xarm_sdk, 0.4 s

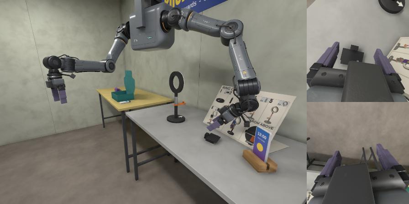R 610 -198 242, 0 0 -100, 0 -100 0, 94. L 132 525 92, -3 -71 -71, -100 0 4, 94. Base. Camera 893 710 417, -76 -60 -25, -61 79 -3
right.set_servo_cartesian([609.8, -197.8, 241.8, 180.0, 0.0, 0.0])
right.set_gripper_position(850)
left.set_servo_cartesian([131.8, 525.0, 91.9, 176.6, -44.8, -87.5])
left.set_gripper_position(850)
base.move(0.0, 0.0, 0.0)

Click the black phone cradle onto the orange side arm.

right.set_servo_cartesian([610.2, -198.1, 242.2, 180.0, 0.0, 0.0])
left.set_servo_cartesian([136.9, 530.6, 61.9, 180.2, -43.1, -93.6])
base.move(0.1, 0.0, 0.0)
